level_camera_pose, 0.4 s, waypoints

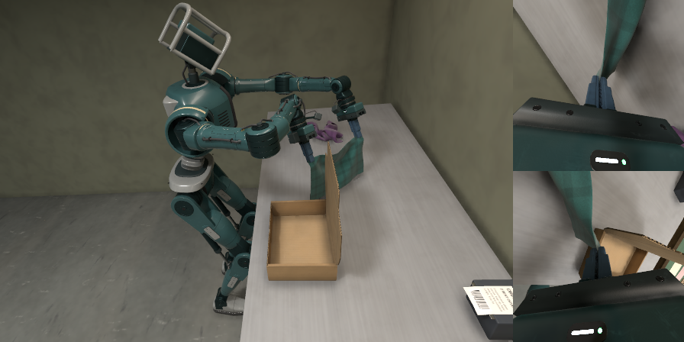R 127 626 974, 26 88 -39, 51 -47 -72, 2. L 338 630 1126, 28 89 -37, -50 46 73, 2. Base. Camera 828, -6 56 83, 99 11 0
R532657494526588461551453428002 L585657532528589463450546573002 B500500500

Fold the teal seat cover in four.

R531657495526588461551453428000 L584658532528589463450546573000
